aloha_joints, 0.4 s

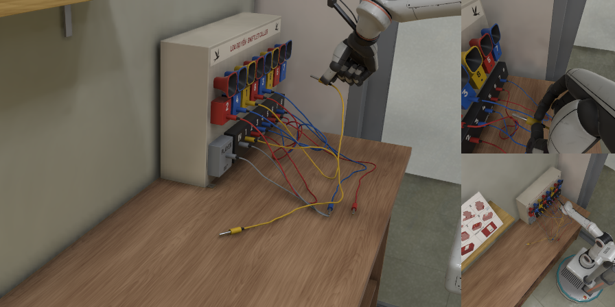R joints 10 -7 110 -50 61 95, 597 -181 258, 50 10 -86, -7 -98 -16, 0, tips 25 52 155, 28 79 157, 9 64 89, -15 61 80, -31 59 72. Torso joints 425. Base. Camera 166 1379 684, 39 -84 -37, -90 -43 4
[0.182, -0.118, 1.923, -0.869, 1.064, 1.657, 0.00, 0.025, 0.052, 0.155, 0.028, 0.079, 0.157, 0.009, 0.064, 0.089, -0.015, 0.061, 0.080, -0.031, 0.059, 0.072, 0.425, 0.000, 0.000, 0.000]

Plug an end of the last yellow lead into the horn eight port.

[0.333, 0.104, 1.767, -0.728, 0.878, 1.490, 0.00, 0.026, 0.065, 0.148, 0.029, 0.066, 0.150, 0.009, 0.064, 0.090, -0.015, 0.061, 0.079, -0.030, 0.059, 0.072, 0.425, 0.000, 0.000, 0.000]
